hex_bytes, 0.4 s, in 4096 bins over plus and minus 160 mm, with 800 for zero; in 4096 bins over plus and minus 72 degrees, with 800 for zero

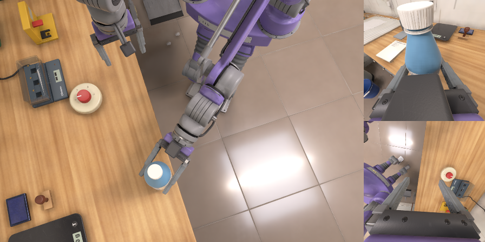R -147 676 362, 0 100 0, -92 0 -39, 80. L -82 850 66, -53 42 -73, -81 0 59, 71. Camera 1851, -1 96 27, 100 1 0

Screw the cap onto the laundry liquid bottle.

80180080080080080000181D61697D85B7FF7E83BC
